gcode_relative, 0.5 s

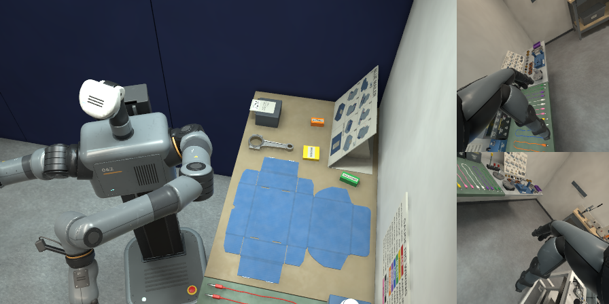R 384 -470 1164, 0 0 -100, 100 0 0, 96, tips 17 -13 122, 29 106 123, 6 107 125, -18 107 121. L 595 -112 1307, 0 0 -100, -100 0 0, 96, tips 17 13 122, 29 -106 123, 6 -107 125, -18 -107 121. Base. Camera 1086 174 2406, -63 10 -77, 19 98 -2

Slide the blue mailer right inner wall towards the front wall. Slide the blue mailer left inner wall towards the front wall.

T1 G91 G1 X0.3 Y1.1 Z0.1
T2 G91 G1 X0.5 Y1.0 Z-0.1
M100 (base) -31.9 -4.1 15.2
